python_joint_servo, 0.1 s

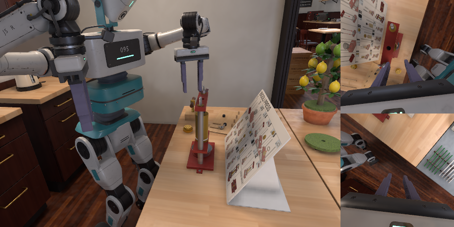R joints 119 72 -95 102 104 -110 -18, 400 -396 349, 0 0 -100, 77 -64 0, 42. L joints 105 27 -88 99 104 -96 28, 431 81 300, 1 0 -100, -72 -70 -1, 52. Torso joints 363. Base. Camera 850 -665 571, -54 74 -41, 82 56 -6
right.servo_j([2.072, 1.255, -1.656, 1.786, 1.813, -1.913, -0.309])
right.gripper.move(0.042)
left.servo_j([1.832, 0.465, -1.539, 1.736, 1.817, -1.675, 0.489])
left.gripper.move(0.052)
torso.move(0.363)
base.move(0.000, 0.000, 0.000)

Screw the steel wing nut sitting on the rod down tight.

left.servo_j([1.833, 0.532, -1.534, 1.799, 1.833, -1.684, 0.540])
